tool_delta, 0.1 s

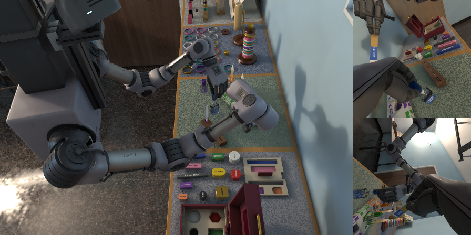R 150 793 774, 21 58 79, -77 -40 50, 0, tips 16 41 124, 21 52 126, 5 52 125, -12 43 56, -28 40 50. L 72 941 908, 0 100 -6, -44 6 90, 14, tips 15 -32 125, 22 -62 126, 5 -59 125, -11 -53 122, -30 -55 110. Base. Camera 1083, -8 77 64, 99 11 0

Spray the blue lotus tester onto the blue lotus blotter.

R500500500t503514495i499492497m500495498r500499500l500499501 L500499506500500500486t503483495i499515495m500502499r500500500l500500500 B500500500
